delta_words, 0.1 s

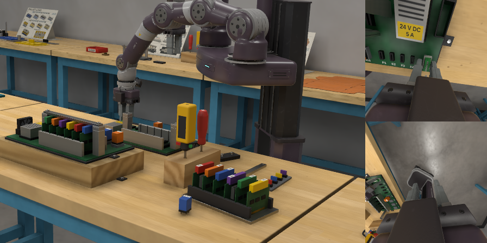R -26 287 2372, 0 100 0, 60 0 80, 40. L -196 521 2067, 0 100 0, -80 0 60, 24. Base. Camera 1415, 1 24 97, 100 -4 0

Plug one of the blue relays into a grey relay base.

R right 0 tipaway 0 L right 1 up 17 near 1 B500500500
